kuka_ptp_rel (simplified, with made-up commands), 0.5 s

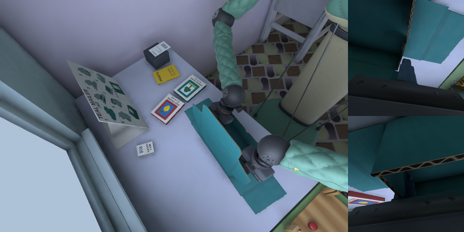R joints 22 34 -52 109 12 -80 62, 697 -154 22, 50 -7 -87, 13 99 0, 2. L joints 74 36 -105 102 58 -61 69, 751 88 88, 24 -7 -97, 14 99 -4, 0. Torso joints 867. Base. Camera 988 109 839, -21 -45 -87, -79 60 -12

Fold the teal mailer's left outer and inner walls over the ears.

R: PTP_REL {A1 0.02, A2 -0.03, A3 0.01, A4 -0.17, A5 0.06, A6 0.11, A7 -0.06}
R: GRIP(0.2)
L: PTP_REL {A1 -5.47, A2 16.57, A3 5.52, A4 2.36, A5 31.89, A6 15.44, A7 -30.85}
SET_base({forward 0.1, left 0.0, turn_left -0.05})
